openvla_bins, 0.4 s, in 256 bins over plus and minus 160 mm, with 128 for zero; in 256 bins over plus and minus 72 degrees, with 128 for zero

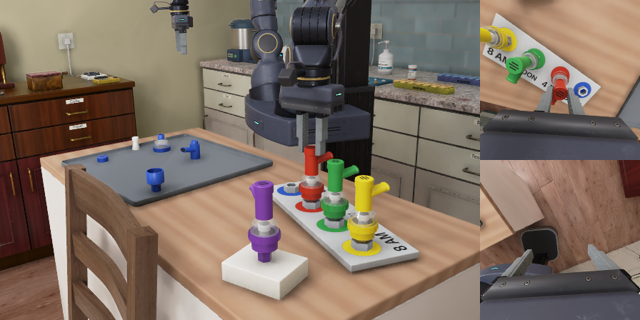R -210 -398 1892, 3 95 30, -25 -28 93, 110. L 137 -25 1002, 3 96 29, -74 -18 65, 28. Base. Camera 421, -3 -95 -30

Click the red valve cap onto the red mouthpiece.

128 128 129 128 128 128 255 128 130 129 127 128 128 42 128 128 128
